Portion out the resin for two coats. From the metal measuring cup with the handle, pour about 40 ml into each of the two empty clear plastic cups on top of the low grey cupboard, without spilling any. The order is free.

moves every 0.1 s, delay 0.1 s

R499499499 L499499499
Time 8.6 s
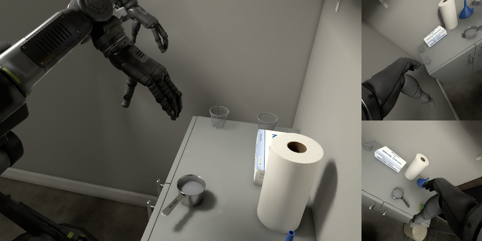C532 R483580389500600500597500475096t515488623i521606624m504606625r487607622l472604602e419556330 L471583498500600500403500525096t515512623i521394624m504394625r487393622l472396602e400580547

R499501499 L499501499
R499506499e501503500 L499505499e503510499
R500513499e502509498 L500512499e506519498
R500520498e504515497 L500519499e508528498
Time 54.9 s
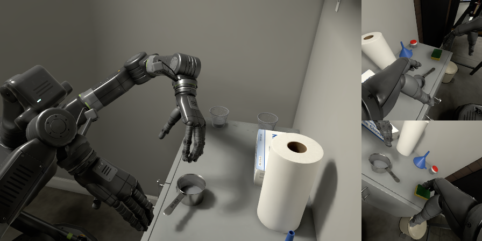C532 R469622354500600500597500475096t515488623i521606624m504606625r487607622l472604602e412604294 L496618403459586469441501581096t515512623i521394624m504394625r487393622l473397603e462603500

done
